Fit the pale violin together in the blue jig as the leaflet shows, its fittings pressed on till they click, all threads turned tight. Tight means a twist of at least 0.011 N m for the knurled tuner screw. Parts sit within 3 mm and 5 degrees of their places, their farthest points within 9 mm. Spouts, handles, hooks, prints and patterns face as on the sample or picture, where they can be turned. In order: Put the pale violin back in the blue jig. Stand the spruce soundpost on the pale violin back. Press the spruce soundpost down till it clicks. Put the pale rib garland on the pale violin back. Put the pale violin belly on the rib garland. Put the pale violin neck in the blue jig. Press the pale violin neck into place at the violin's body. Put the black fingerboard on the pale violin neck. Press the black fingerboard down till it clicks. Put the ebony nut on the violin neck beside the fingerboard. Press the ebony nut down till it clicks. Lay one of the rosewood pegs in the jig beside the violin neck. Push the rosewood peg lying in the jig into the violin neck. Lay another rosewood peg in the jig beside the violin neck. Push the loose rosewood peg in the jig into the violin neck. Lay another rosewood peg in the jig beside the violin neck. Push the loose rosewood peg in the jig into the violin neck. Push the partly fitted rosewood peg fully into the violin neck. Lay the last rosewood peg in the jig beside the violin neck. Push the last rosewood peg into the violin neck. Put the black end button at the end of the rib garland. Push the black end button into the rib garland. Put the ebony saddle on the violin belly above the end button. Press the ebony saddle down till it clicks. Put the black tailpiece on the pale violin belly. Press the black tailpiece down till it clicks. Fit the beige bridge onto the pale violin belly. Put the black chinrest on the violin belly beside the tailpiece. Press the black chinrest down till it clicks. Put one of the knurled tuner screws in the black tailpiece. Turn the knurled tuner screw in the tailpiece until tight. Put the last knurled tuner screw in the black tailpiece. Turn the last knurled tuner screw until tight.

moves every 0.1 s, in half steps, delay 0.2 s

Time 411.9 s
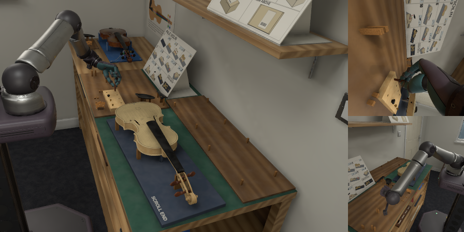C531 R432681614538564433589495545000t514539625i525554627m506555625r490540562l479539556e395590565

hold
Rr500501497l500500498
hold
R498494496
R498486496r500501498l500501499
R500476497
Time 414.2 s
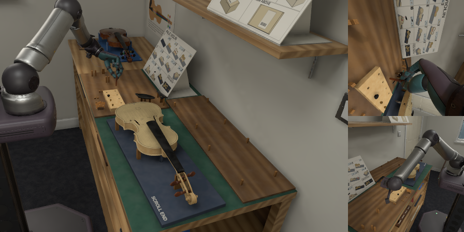C531 R437664610535572440585504553000t514539625i524554626m506555625r490543556l478542551e403569551

R543460453514472537500
R543468453514472537500
R543474453514472537500
R546478452514472537500t503518493i498489496
R546480452514472537500
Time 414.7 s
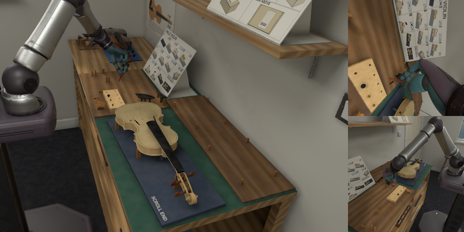C531 R445656601525584453570518569000t514539625i524554626m506555625r490543556l478542551e412554530

R546482452514472537500
R545484454514472537500e565500403
R546484455516472538500e572512404
R548486454516472538500e579526405
R548486454516472538500
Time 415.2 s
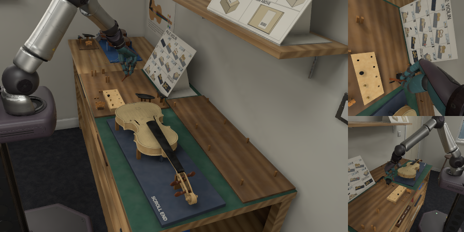C531 R454653593510593464549527583000t514539625i525553626m506555625r490543556l478542551e423552511

R548488454514472537500
R548490454514472537500
R548494454514472537500
R548496454514472540500
R548498454514472540500
